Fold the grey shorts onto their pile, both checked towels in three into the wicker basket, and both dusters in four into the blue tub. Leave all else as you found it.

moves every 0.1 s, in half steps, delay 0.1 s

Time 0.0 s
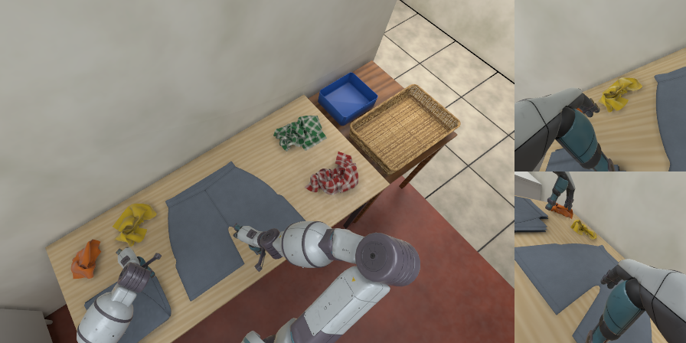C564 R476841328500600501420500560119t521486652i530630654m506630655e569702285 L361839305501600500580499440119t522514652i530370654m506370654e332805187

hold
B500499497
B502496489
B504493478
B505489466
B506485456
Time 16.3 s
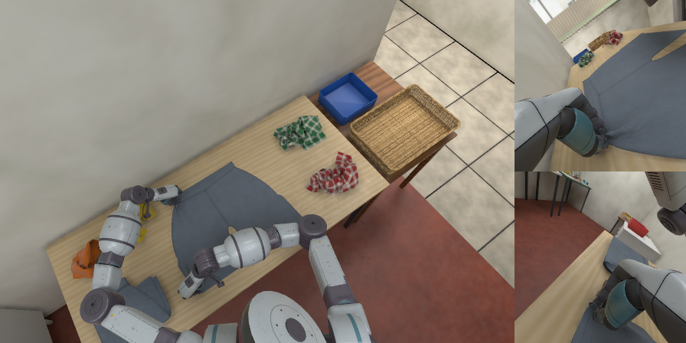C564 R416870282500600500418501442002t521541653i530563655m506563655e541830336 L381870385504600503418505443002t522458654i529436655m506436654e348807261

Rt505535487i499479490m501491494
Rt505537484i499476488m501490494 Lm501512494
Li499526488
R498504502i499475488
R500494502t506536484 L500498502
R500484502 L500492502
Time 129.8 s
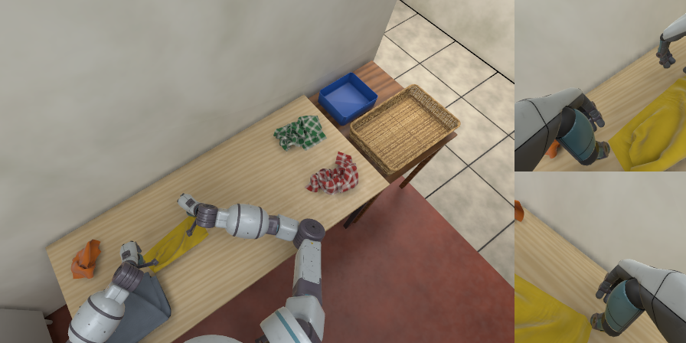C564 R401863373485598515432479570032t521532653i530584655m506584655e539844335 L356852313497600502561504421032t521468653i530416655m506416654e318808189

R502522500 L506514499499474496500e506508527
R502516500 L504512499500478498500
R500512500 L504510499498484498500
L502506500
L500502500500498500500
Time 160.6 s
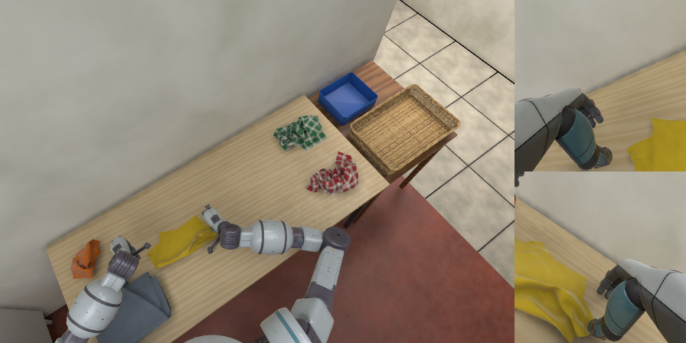C564 R431868358488598517444479580055t522520653i530596655m506596655e566844326 L347847318500600500577500436056t521480654i530404655m506404655e319807197

R534504483t498496500
R533504481
R533504481
R532504481t499496500
R530504483
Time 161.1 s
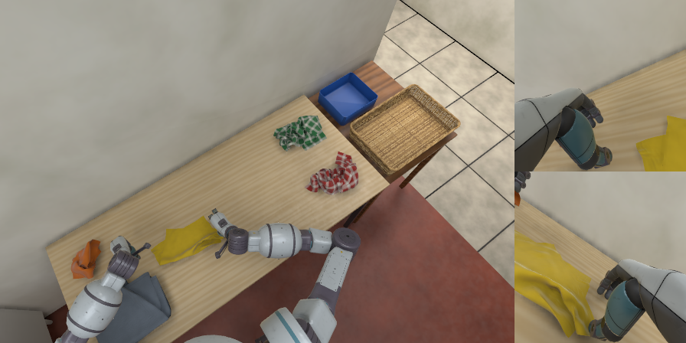C564 R439868354488598517444479580056t521520653i530596655m506596655e575840324 L347847318500600500577500436056t521480654i530404655m506404655e319807197

R526504484
R522504487
R517502489t500497500
R511500494
R507494495
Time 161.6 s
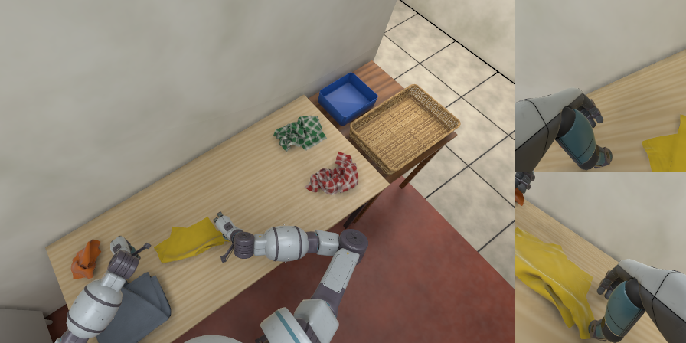C564 R445868350488598517444479580057t521519653i530596655m506596655e581837322 L347847318500600500577500436056t521480654i530404655m506404655e319807197

R506484497
R504472499t501500500
R498468502498500498500t501502500
R494472503495500497500
R485474506493500495500t500502500e471492523
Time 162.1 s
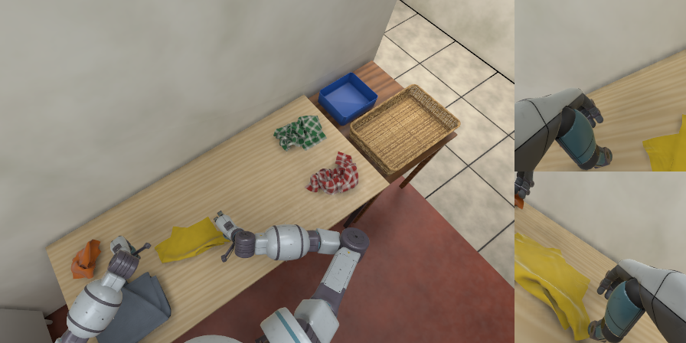C564 R445863350489598516444480580058t521518653i530596655m506596655e582834323 L347847318500600500577500436056t521480654i530404655m506404655e319807197

R477474512491500493500e460498526
R468474517491500493500e448506528
R461476520491500493500
R451474522493500493500
R443474525493500495500
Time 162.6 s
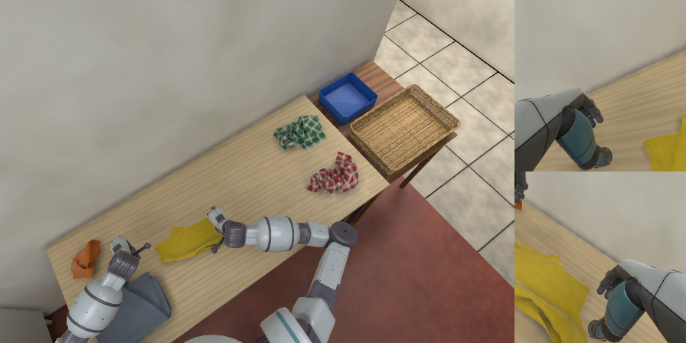C564 R438856353494599508443490582056t521519653i530596655m506596655e570835330 L347847318500600500577500436056t521480654i530404655m506404655e319807197

R437476528493500495500
R438478530493500495500
R442480529493500495500
R447484524495500497500
R456488519498500498500
